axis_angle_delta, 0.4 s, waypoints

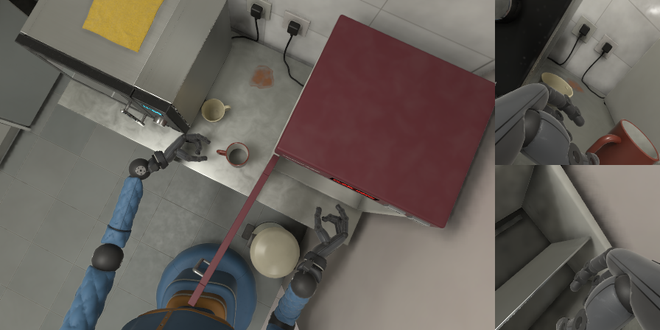R 576 -408 994, 93 21 -31, 22 -98 0, 20, tips 21 19 124, 26 75 125, 6 35 96, -12 37 101. L 731 6 870, -5 -95 -29, -100 4 2, 20, tips 21 -18 124, 26 -74 125, 6 -35 96, -12 -36 101. Camera 587 -163 1896, 11 1 -99, 12 -99 0

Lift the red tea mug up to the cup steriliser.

right position: -0.1 0.0 0.0; gripper: 2.0; thumb: 0.0 0.0 0.0; index: 0.0 0.0 -0.1; middle: 0.0 0.0 0.0; ring: 0.0 0.0 0.0
left position: -0.2 -5.3 -0.8; rotation: -0.68 -0.02 -0.73 0.4; gripper: 2.0; thumb: 0.0 0.0 0.0; index: 0.0 -0.1 0.1; middle: 0.0 0.0 -0.1; ring: 0.0 0.0 0.0
